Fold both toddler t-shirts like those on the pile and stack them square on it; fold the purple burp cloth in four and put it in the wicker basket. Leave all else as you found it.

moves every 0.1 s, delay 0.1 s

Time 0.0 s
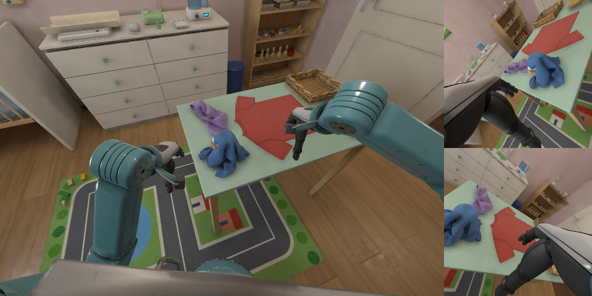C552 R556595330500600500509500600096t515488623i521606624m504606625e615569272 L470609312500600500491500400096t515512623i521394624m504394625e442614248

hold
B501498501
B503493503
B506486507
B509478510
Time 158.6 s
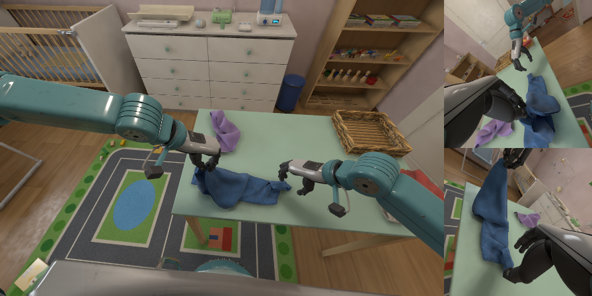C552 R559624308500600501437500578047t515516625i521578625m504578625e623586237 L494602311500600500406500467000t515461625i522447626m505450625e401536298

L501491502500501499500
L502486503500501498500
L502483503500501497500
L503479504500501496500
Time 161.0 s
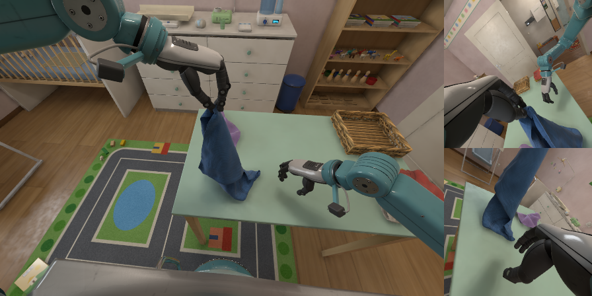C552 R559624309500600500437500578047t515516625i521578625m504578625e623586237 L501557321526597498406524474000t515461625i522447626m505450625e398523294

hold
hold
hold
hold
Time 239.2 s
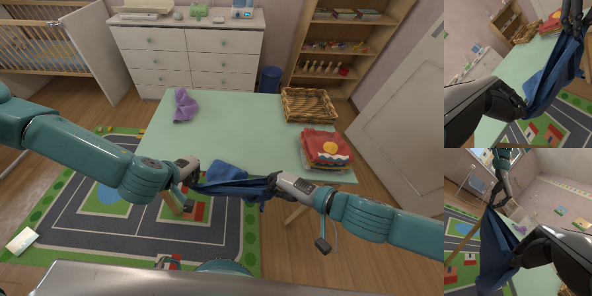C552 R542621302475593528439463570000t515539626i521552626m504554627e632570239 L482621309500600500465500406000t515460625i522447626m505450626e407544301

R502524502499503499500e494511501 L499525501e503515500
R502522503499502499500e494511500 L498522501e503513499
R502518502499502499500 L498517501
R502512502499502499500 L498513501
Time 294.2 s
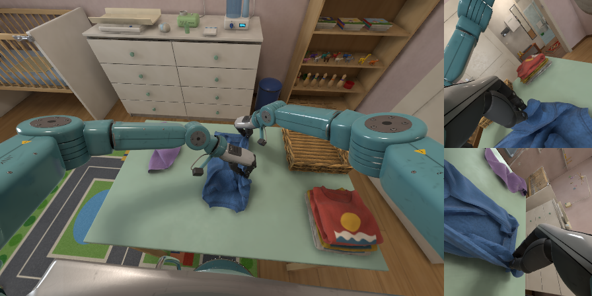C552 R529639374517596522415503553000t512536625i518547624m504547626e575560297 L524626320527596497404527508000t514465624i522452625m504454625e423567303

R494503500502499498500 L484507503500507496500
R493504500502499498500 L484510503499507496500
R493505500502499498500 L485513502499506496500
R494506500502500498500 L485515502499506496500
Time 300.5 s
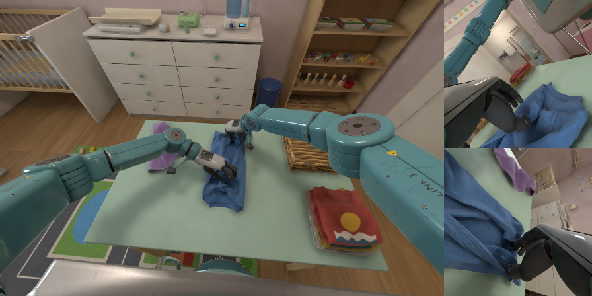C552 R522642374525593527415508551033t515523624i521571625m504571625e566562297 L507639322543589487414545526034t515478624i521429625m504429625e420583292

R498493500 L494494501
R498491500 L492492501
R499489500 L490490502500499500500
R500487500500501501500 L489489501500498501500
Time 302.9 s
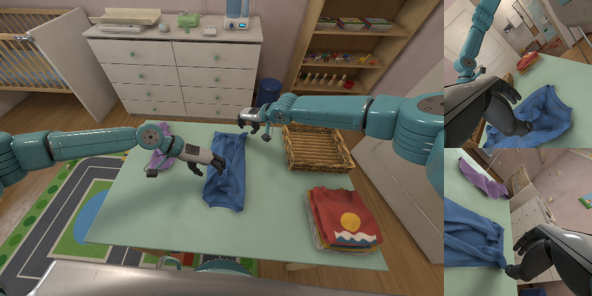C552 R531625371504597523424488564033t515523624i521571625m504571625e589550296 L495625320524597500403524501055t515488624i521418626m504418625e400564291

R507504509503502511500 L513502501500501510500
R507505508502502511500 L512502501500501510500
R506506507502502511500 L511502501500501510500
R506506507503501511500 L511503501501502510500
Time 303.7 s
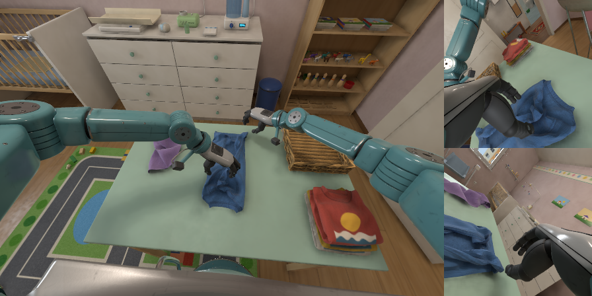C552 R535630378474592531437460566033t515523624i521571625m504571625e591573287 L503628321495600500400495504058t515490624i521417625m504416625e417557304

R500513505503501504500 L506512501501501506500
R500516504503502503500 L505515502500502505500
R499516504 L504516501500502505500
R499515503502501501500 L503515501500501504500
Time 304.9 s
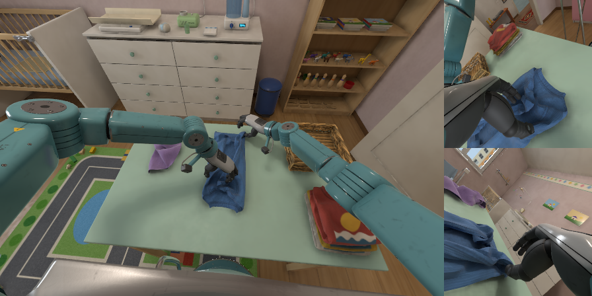C552 R529639382467587538443450565033t515523624i521571625m504571625e575583285 L500637322479598502403479508058t515490624i521417625m504416625e424559306

R489490500 L488497501
R489492500 L488499501
R489494500 L489500501e493495499
R488495501 L490500501e493495499
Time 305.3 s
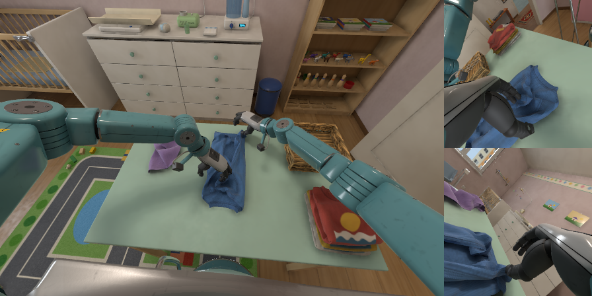C552 R524635382467587538443450565033t515523624i521571625m504571625e577582286 L495636323479598502402479508058t515490624i521417625m504416625e419558304

R486497501 L490499501
R486499501 L489500501
R486502500 L488501501
R486503500 L489502501
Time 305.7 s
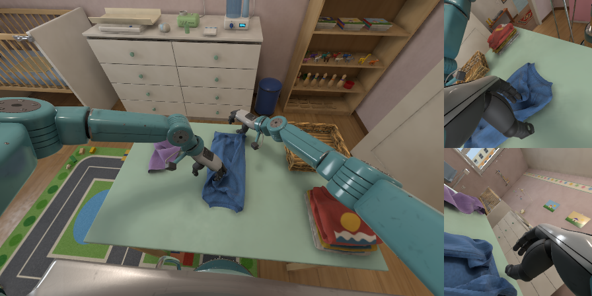C552 R519634382467587538443450565033t515523624i521571625m504571625e574581287 L490636323479598502403479508058t515490624i521417625m504416625e415557303

R486503500 L489502501
R488502501 L490501501
R489500501499501499500 L491499500500497500500
R491497500498502498500 L492496499499494499500
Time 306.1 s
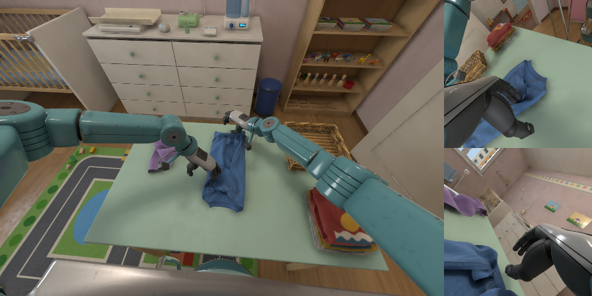C552 R513635382467587538443450565033t515523624i521571625m504571625e568581288 L486637324479598502402479508058t515490624i521417625m504416625e412557302

R492493499498502498500e507485509 L492493497500493499500
R493491498498501498500e509481511 L493490496500493499500
R494490498498501499500e508478512 L494489495500493499500
R496491498498501499500e507476512 L495489495500494498500
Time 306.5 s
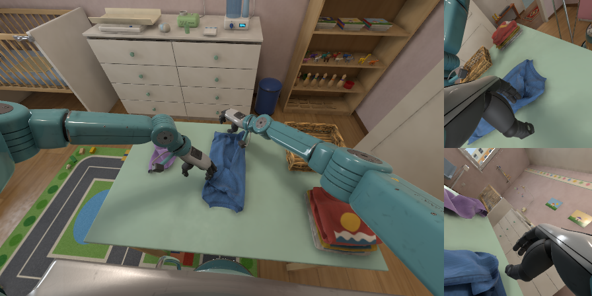C552 R509632382471589536443454568033t515523624i521571625m504571625e570576291 L482634323481598500402481499058t515490624i521417625m504416625e407555299

R499493498498501499500 L496491496500496499500
R500496498 L498493497500497500500
R500498499 L500497498500498500500
L500499499
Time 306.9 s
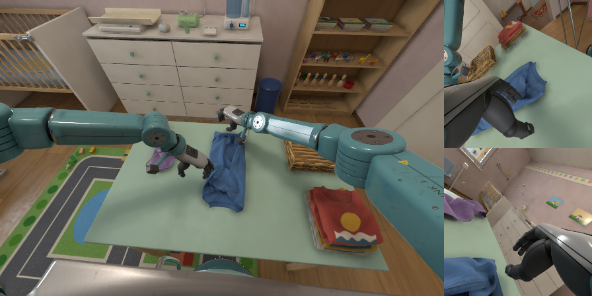C552 R508629381472590535444455570033t515523624i521571625m504571625e572567295 L481630321482598499402482492058t515490624i521417625m504416625e403553297

hold
R500500500500500499500
hold
hold
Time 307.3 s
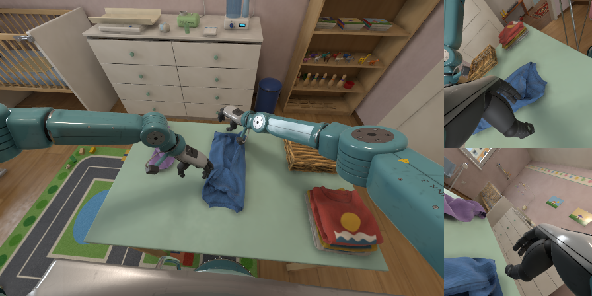C552 R508629381473590535444456570033t515523624i521571625m504571625e572566295 L481630320482598499402482491058t515490624i521417625m504416625e403553297

hold
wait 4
Re502506497
Re502510496
R501501499499500500500t500497500i500503500m500503500e504512494 Lt500496500i500503500m500503500
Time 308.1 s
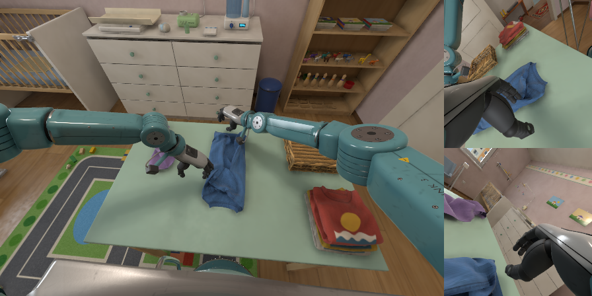C552 R508629381473590535443456570033t515523624i521571625m504571625e572566295 L481630320482598499402482491058t515490624i521417625m504416625e403553297

R502500495t500495500i500505500m500505500e508511494 L500500499500498499500t500493500i500505500m500505500
R505498491499501499500t500495500m500505500e515510493 L500499498500496498500t500494500
R510496487498502498500e522513490 L499499496501494498500t500496500i500505500m500505500
R513496484497502498500e525515487 L499499495501492497500t500498500i500502500m500501500
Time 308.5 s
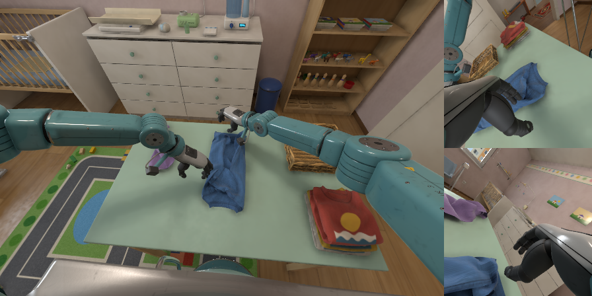C552 R509629379473590533443457571041t515519624i521575625m504575625e576571292 L481630320484599498402484488049t515485624i521421625m504420625e402553297

R516495480497502497500e527514486 L500499494501491496500t501492499i500506499m500503499
R516494476496503496500 L500498493501490496500t500499500i500502500m500501500
R516495474496503497500 L500499493501489496500t500493499i500505499m500503499
R515496474496502497500 L501499494502488495500t500503500i500498500m500500501
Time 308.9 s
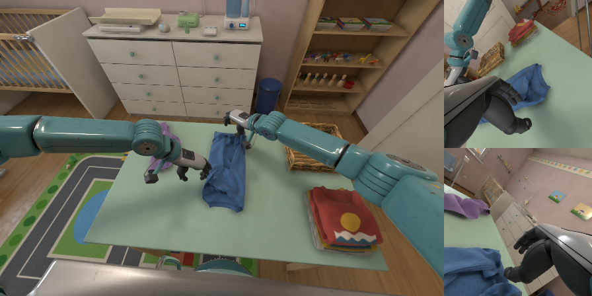C552 R516627371478593529445464575043t515518624i521576625m504576625e587577286 L481629317489599498404489475040t516480624i521426625m504423625e398554293

R512497474495502497500 L501499494502488495500t500503500
R510498474495503497500 L501499494501489496500
R508499473495503496500 L501500494501489496500
R506499474495502497500 L501500494501489496500
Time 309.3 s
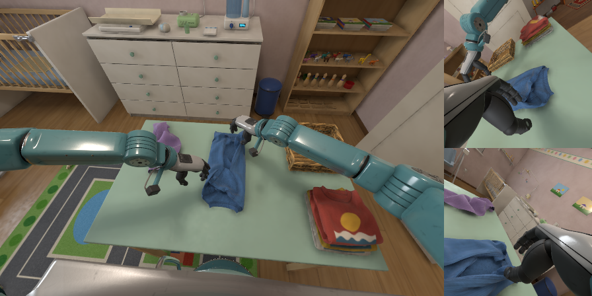C552 R521625359484596524447471579043t515518624i521576625m504576625e597579280 L481629315496600499409496459043t515482624i521425625m504423626e394558289

R504500473496502498500 L501501494501490497500
R503501471497503498500e511503490 L502501495501491498500
R502501469497503498500 L503501495501491499500
R501501468497503499500 L503501495501491499500
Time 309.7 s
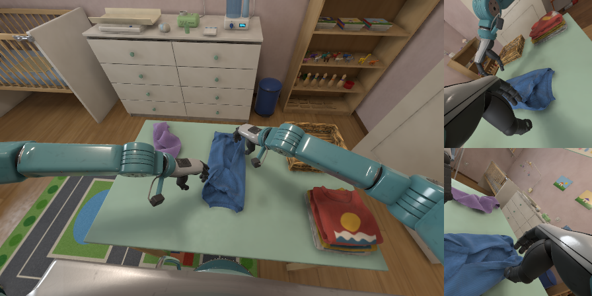C552 R524625347488597519449477583043t515518624i521576625m504576625e602581276 L482629313501600500416501445043t515482624i521424625m504423626e392562286

R501503468497503499500 L504501495502492499500
R501503467497503498500 L504502495502492499500e503508499
R501503467497503498500 L505502495501492499500
R500504467498503499500 L505502495501492499500
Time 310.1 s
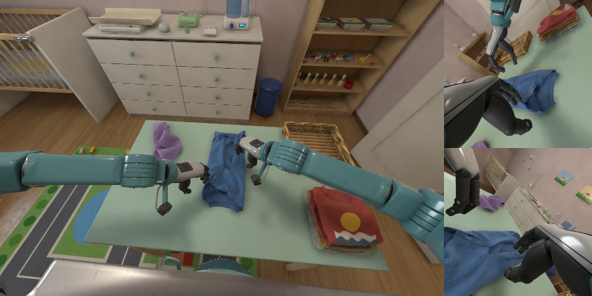C552 R524626333491598516452482586043t515518624i521576625m504576625e605584270 L484629311502600503424503435043t515482624i521424625m504423626e393566284

R500505468498503499500 L505502495501492499500
R499505469497503498500 L505503496501491499500
R499505471497503498500e501506492 L506503497501491499500
R499505472497503499500e500506492 L506503497501492499500
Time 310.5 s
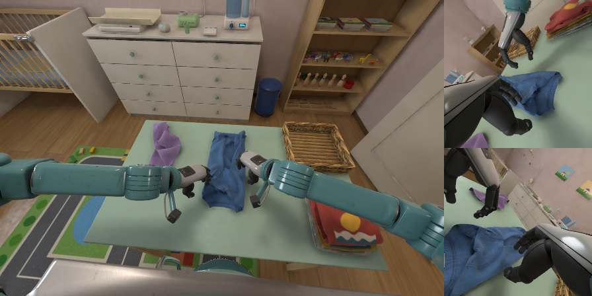C552 R524628319494599513456486589043t515518624i521576625m504576625e607588264 L486630309503600504433505426043t515482624i521424625m504423626e395571284

R499506474497503499500e499507492 L506504497501492499500
R498508477497503498500 L506505498501492499500
R496511479 L506508498501494499500
R494514481499501499500 L507511499501496499500
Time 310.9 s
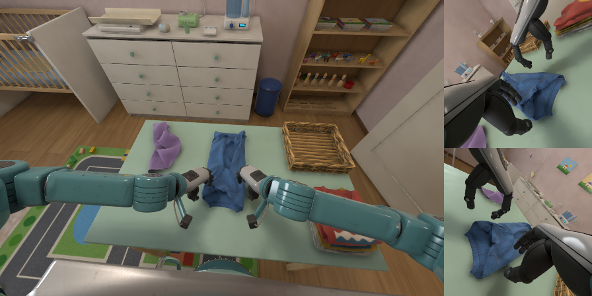C552 R524631307496600509460490591043t515518624i521576625m504576625e607591261 L489632308504600506443507418043t515482624i521424625m504423626e399576284

R492521485 L507517499
R491526490 L506523499
R494527494 L503524499
R498523498 L501522500e504506497
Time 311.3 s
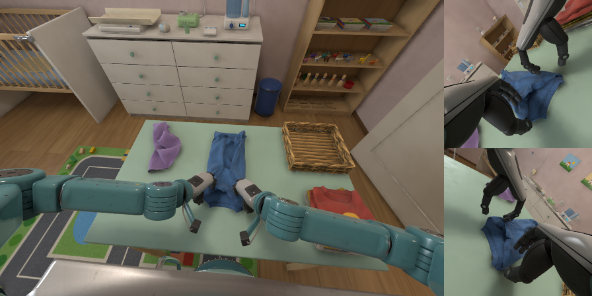C552 R521639301497600508461491592043t515518624i521576625m504576625e603596256 L491639307505600507446508416043t515482624i521424625m504423626e403582282

R500518500 L500518500
R501513500 L500512500
L500507500
R501503500
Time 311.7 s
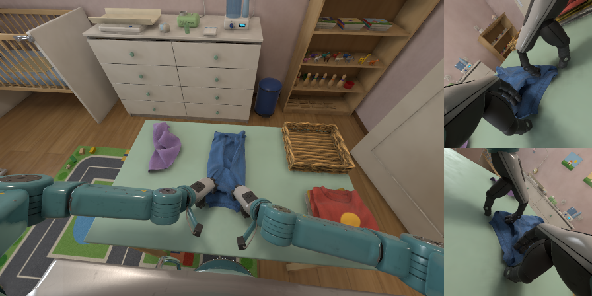C552 R520647300497600508461491592043t515517624i521576625m504576625e602598254 L492647307505600507446509416043t515482624i521424625m504423626e404584281

hold
hold
R500502501t500505500i500495500m500495500 Lt500495501i500504501m500506500
L500502501
R500502502i500495500m500495500 L500502502t500495500i500505500m500506500
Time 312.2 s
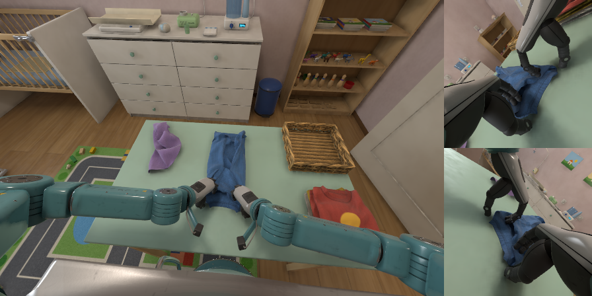C552 R520647300497600508461491592042t515518624i521575626m504576625e602598254 L492647307505600507446508416043t515483624i521425625m504425626e404584281

R500503503i500494500m500495500 Lt500493500i500507500m500506500
Rt501505500i500494500m500495500 L500503503i500507500m500506500
R500503503i500494500m500495500 Li500506500m500506500
Ri500494500m500494500 L500503503t500492499i500507499m500506499
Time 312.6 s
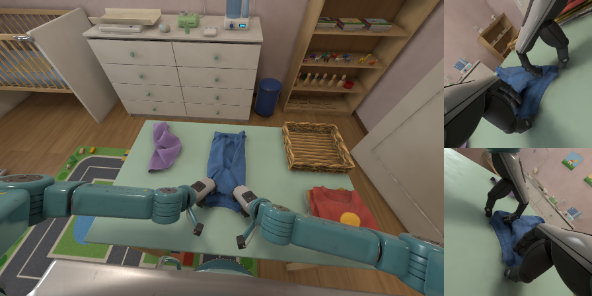C552 R520647301497600508461492592035t515519624i521568626m504570626e602598255 L492647308505600506446508416033t515480625i521432626m504432626e404584282

Rt500506500i500494500m500494500 Lt500492499i500507499m500506499
R500503502i500494500m500494500 L500503503m500506500
R500503502t500506500i500493500m500494500 Lt500493499i500504500m500505500
R500503502t500507500i500493500m500494500 L500503502t500493500i500504501m500505500
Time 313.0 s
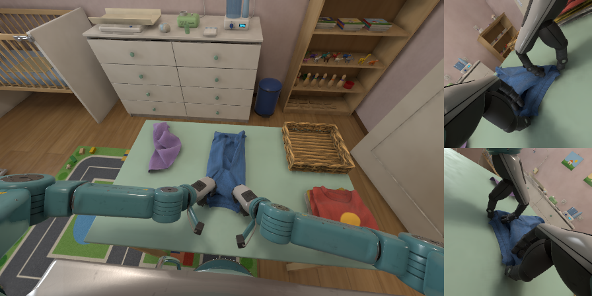C552 R520647301497600508461491592027t515521625i521562626m504564626e602598255 L492647308505600507446508416021t515476625i521440625m504439625e405584282

R501503502t500508499i500493499m500493499 L500502501m500506500
R501503502t500508499i500492499m500493499 L500502501t500495500i500505500
R501503501t500507500i500492499m500493499 Lt500493500i500507500m500506500
R500503500m500494500 L499503501t500494499i500506499m500501499
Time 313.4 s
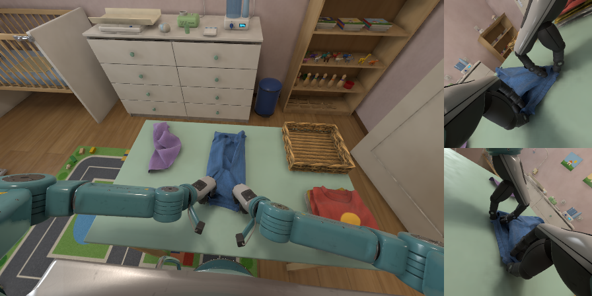C552 R520647302497600509461491592013t515528624i522555626m504557626e602598255 L493647309505600507446509416010t515470625i521445626m504444626e405585282

R500503500t500505500i499494498m500494500 L499503501t500494500i500506499
Rt500506500m500496500 Lt500494500i500505499
R501504500t500507499m500500499 L499502501t500494500
Rt500507500 Lt500492500
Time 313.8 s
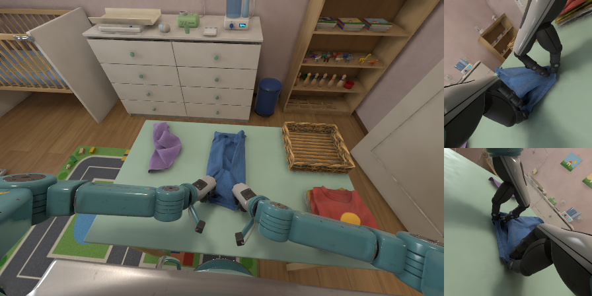C552 R519647303497600509461490592003t515533625i521548625m504553626e601598255 L493647309505600507446509416003t515465625i521450626m504445625e405585282

Rt500505499i500499500m501498499 Lt500492498i500505499m500501500
Rt501510497i500496499m501495499 Lt501484495i499510496m500504499
Rt502517494i499490496m501492498 Lt502477490i498516493m500507497
Rt502523491i498487494m500491496 Lt502475490i498516493m500508497
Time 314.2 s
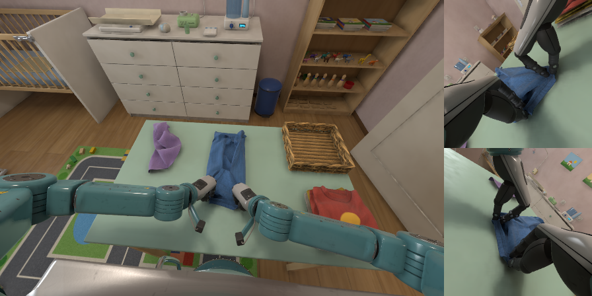C552 R519647303497600509461491592001t515535625i521549625m504553625e601598255 L493647309505600507446509416001t515464626i522450625m504445625e405584282

Rm500491496 Li498515493
R501503499 L499503501
hold
hold
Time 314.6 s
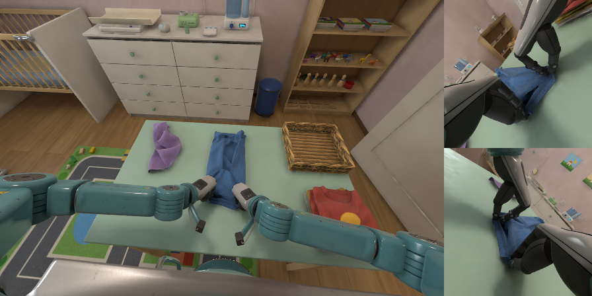C552 R519647303497600509461491592000t513536625i517549625m503551625e601598255 L493647309505600507446509416000t515465626i521451625m504449624e406585282

hold
hold
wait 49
R502500499498500500500e501497504 L499500500499500501500
R502497499497500499500e501496506 L499497499498500502500
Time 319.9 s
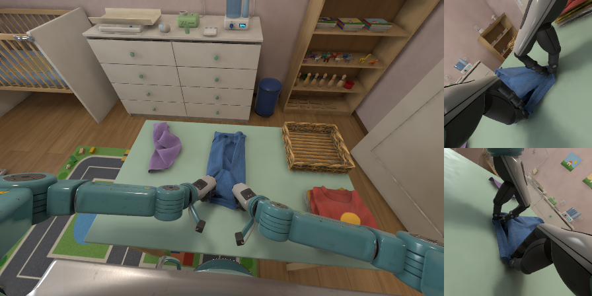C552 R519647303497600509461491592000t513536625i517549625m503551625e601598255 L493647309505600507446508416000t515464625i521450625m504449624e406584282

R501493499497501499500e500497507 L499492499498500502500
R500488499496501499500e498496508 L499487498497500502500
R500484499495500498500 L499484498496500502500
R500481500495499498500 L499482499496500503500
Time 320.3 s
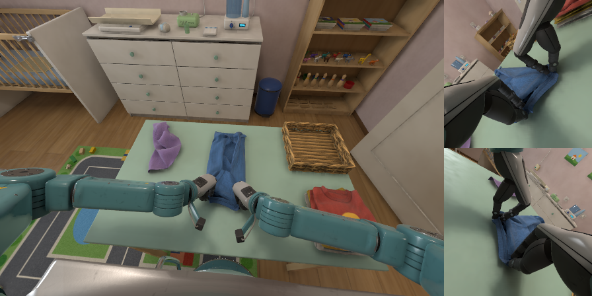C552 R520643302499600503462496592000t513536625i517550625m503551625e601596258 L492643308502600503446503416000t515464625i521450625m504449624e406583284

R500482499496500499500 L499482499496500502500
R501481499497500499500 L500481498496500501500
R501482499497500500500 L499481498497500501500
R501482500497500500500 L499481499497500500500
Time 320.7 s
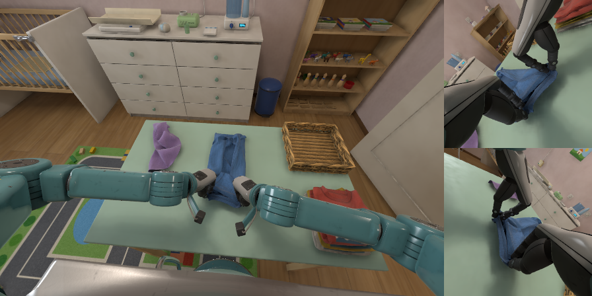C552 R520635301500600498461502592000t513536625i517550625m503551625e601594262 L492635307500600497446497416000t515464625i521450625m504449624e406579287

R501482500497500500500 L499482500497500500500e498488508
R500481500497500500500 L499482500497500500500
R500481501497500500500 L499483501497500501500
R501482502496500500500 L500483501497500501500
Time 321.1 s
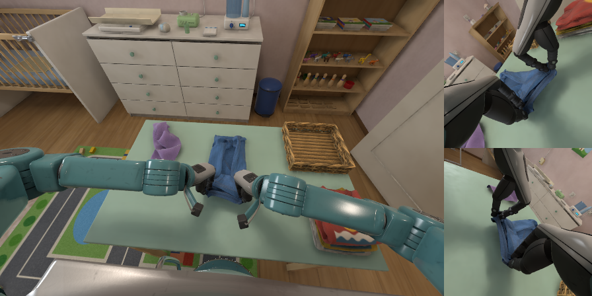C552 R520627301500600493461506592000t513536625i517550625m503551625e601592265 L492627307499600493446494416000t515464625i521451625m504449624e405574290

R501482503497500500500 L500483501497500500500
R501482504497500500500e499490511 L500484502497500500500
R500484504497500500500e500490511 L500486502497500500500
R500486504 L500488502497500500500
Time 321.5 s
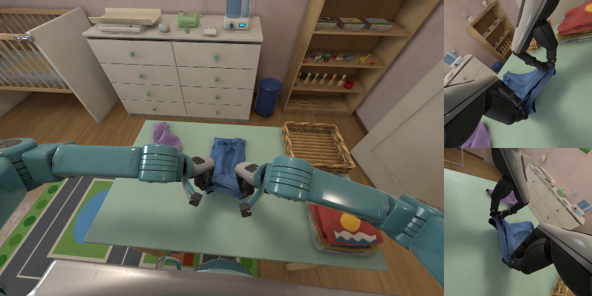C552 R521619302500599489461510591000t513536625i517550625m503551625e600589270 L492620308499599488446490417000t515464625i521451625m504449624e405570292

R501490503498500500500 L500491502
R501493502 L500493502499500501500
R500496501
hold
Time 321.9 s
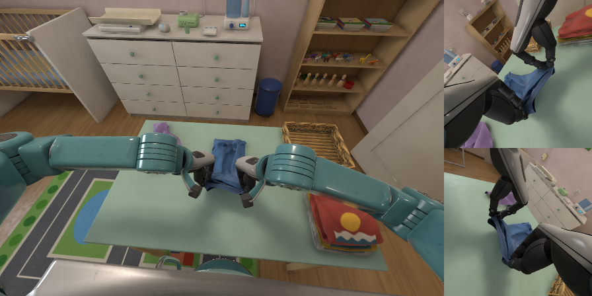C552 R521615303499599486461512591000t513536625i517550625m503551625e599586272 L492616308498599486446487417000t515464625i521451625m504449624e405568293

hold
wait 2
R501499503 L500499503
R501498507500501500500 L501498506500499500500
R501497511 L502497510
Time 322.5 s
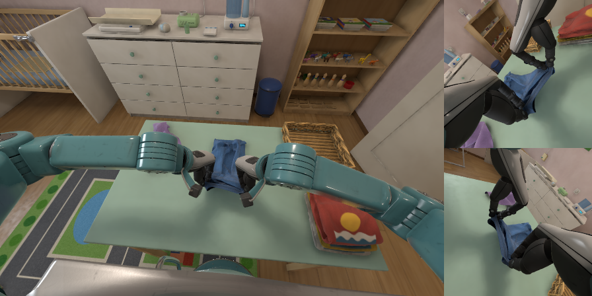C552 R521615304499599486461512591000t513536625i517550625m503551625e599586273 L492616309498599486446487417000t515464625i521451625m504449624e405568294

R502496514499501500500 L502496513499499500500
R503494518499501500500 L502496516499499500500
R502494520499502500500 L502496518500498500500
R502495521 L502496519500498500500
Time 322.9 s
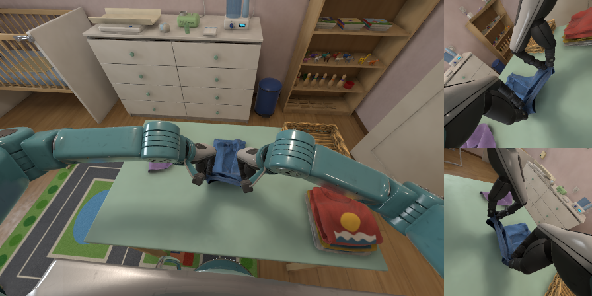C552 R522613310499599485462513592000t513536625i517550625m503551625e599584275 L492615314499599485447486416000t515464625i521451625m504449624e407566295

R502496521499501500500 L502497520499499500500
R502497521498501500500 L502498520498500500500
R502498522498500500500 L502499520497500500500e506493507
R502498523498500500500 L502499520497500500500
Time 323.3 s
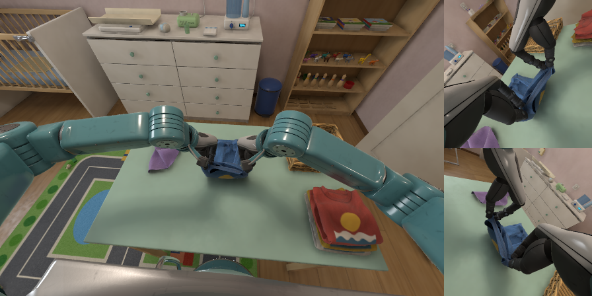C552 R522611319499599483464515592000t513536625i517550625m503551625e597582278 L493613322499599483449485416000t515464625i521451625m504449624e409565297

R502498522497500501500 L502499521497500500500
R502498522497500501500 L501499521497500501500
R502499522497500500500 L501499520497500501500
R502500522497500500500 L502500520497500500500
